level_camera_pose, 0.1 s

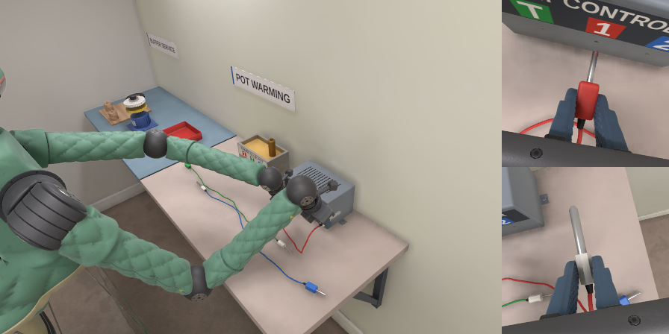R 155 824 819, 38 89 27, 59 0 -81, 17. L 57 962 1047, 33 92 24, 59 0 -81, 20. Camera 1967, -6 58 81, 99 10 0
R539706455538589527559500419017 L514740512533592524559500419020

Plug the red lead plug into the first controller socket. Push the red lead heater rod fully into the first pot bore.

R539706455538589527559500419000 L514740512533592524559500419000
